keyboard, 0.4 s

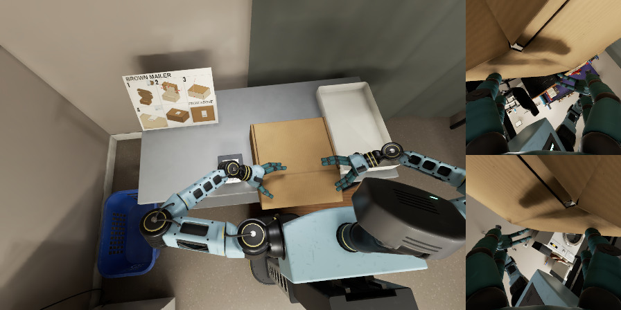R 388 881 258, -81 54 -22, 53 52 -67, 112, tips 19 -66 131, 19 65 131, -19 66 131, -19 -66 131. L 148 881 233, 84 54 -5, 38 -52 77, 112, tips 19 66 131, 19 -66 131, -19 -66 131, -19 66 131. Base. Camera 1060, -3 93 37, 100 3 0

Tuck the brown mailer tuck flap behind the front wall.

R> a2 f45 s1 i7 e1 j1 L> d1 f45 i7 q1
